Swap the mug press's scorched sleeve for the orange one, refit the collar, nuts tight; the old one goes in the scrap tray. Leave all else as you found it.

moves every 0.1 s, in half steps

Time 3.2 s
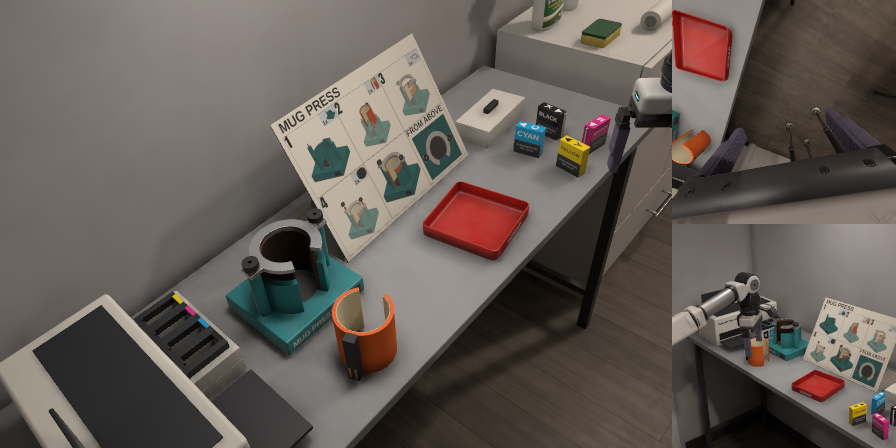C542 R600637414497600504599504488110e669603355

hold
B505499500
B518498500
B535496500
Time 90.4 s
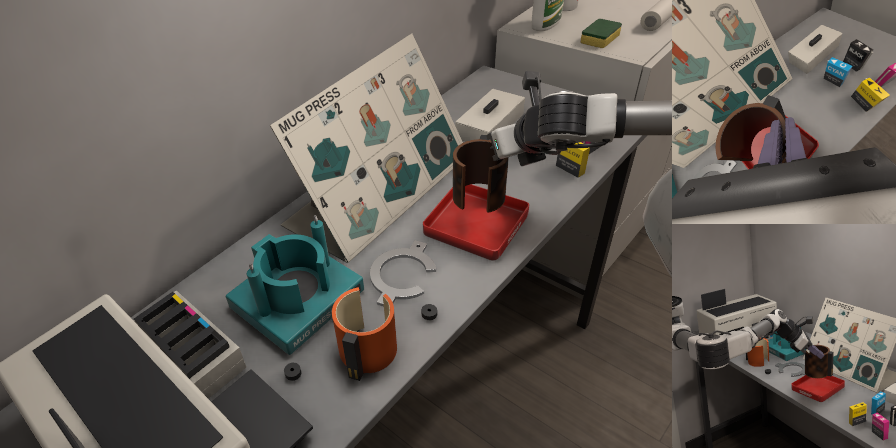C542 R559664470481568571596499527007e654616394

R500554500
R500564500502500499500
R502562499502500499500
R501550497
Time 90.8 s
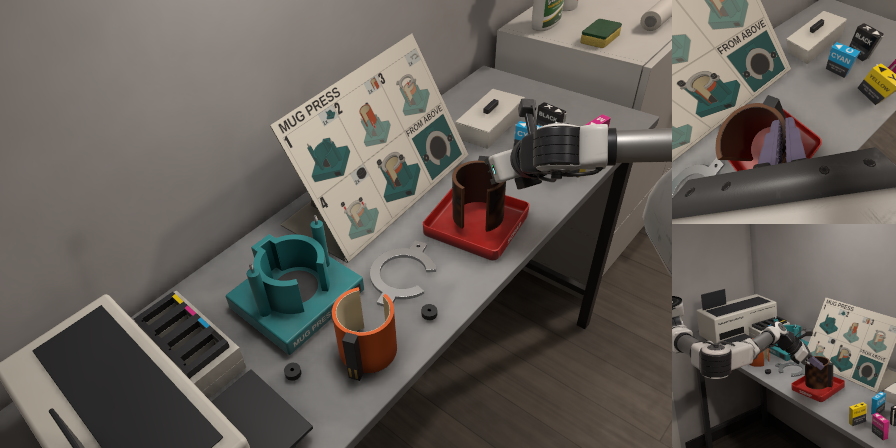C542 R559676470482568572596498527007e653624395

R502536499502500499500e498518504
R499524498
R500512500
hold
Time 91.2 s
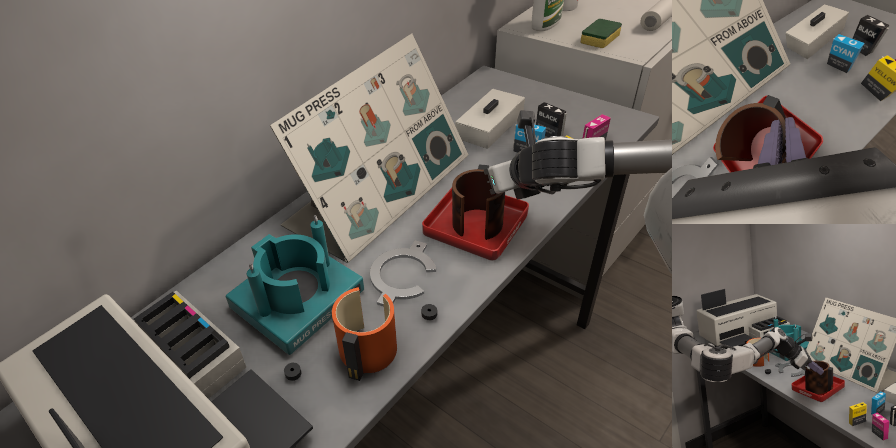C542 R559681470482567572596498527007e653627395

hold
hold
R500502500499500498517
hold
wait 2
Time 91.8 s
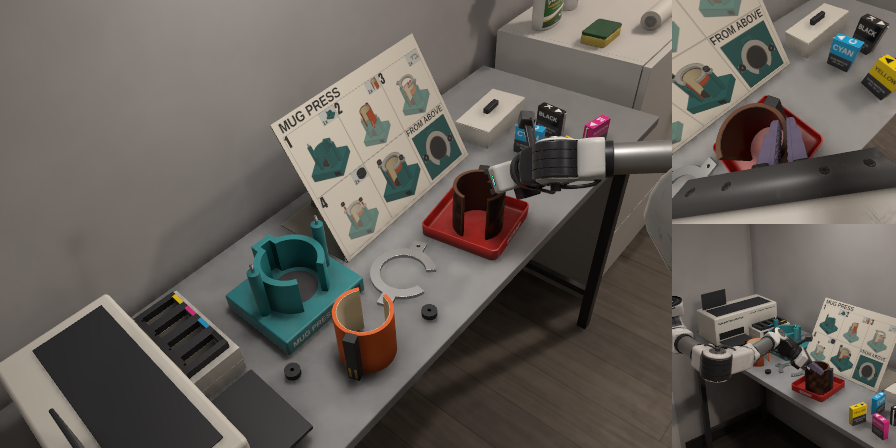C542 R559681470482567572596498527016e653627395

hold
R500500500
R500488500
R500464500
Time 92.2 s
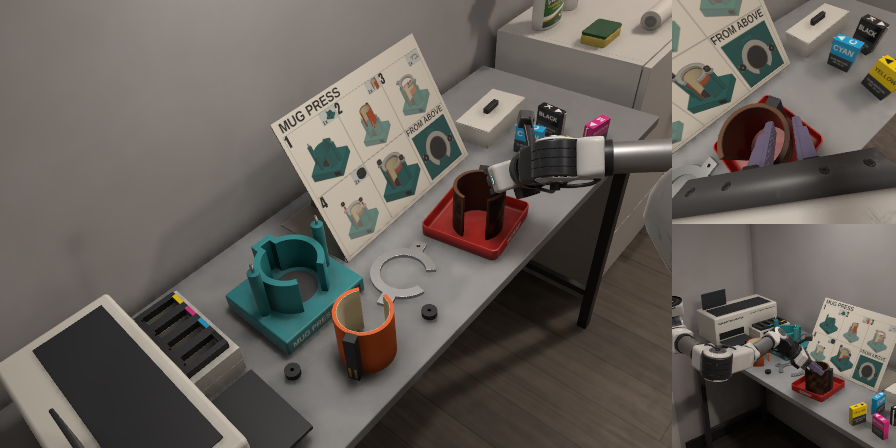C542 R559679470482567572596497527024e653627395

R489450486498492497500
R470452460489480490500
R448468431483464485500
R433486410479452482500e482436509
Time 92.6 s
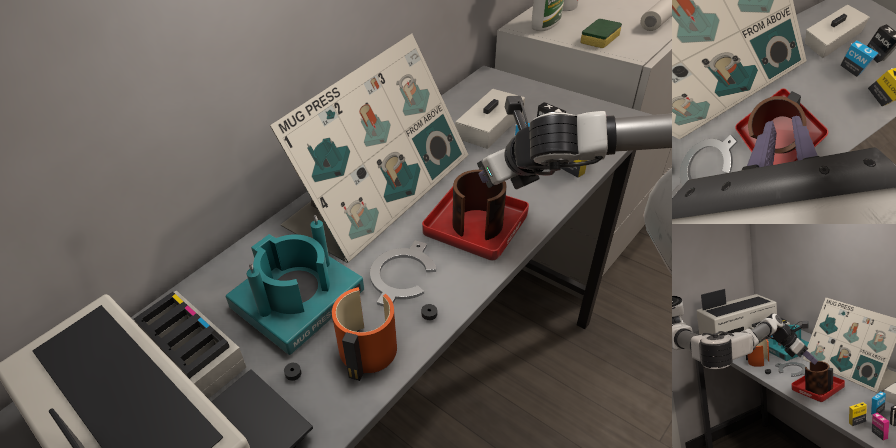C542 R552671460476574563590493543024e652617396

R424500397477444484500e477448512
R420504395478440488500e472460516
R421504392480438491500e475478516
R421504392482438495500
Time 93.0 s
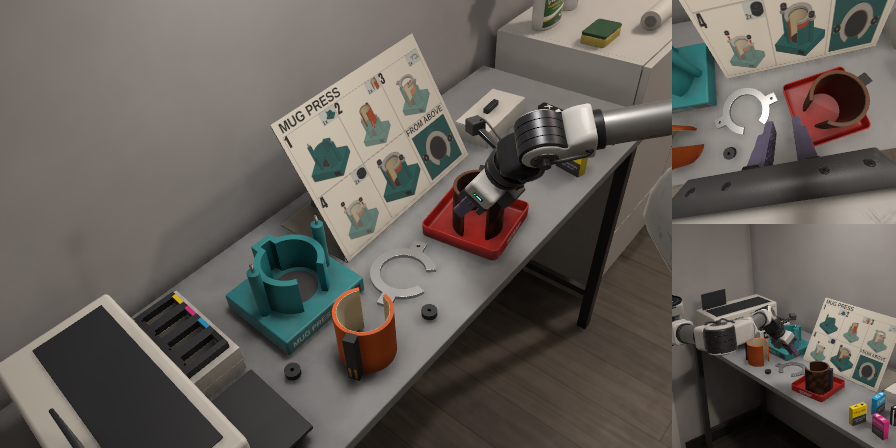C542 R536672439462584539564494576024e647609398

R421502392484436498500
R419502393488436503500
R421502392491436508500
R420500390491436513500
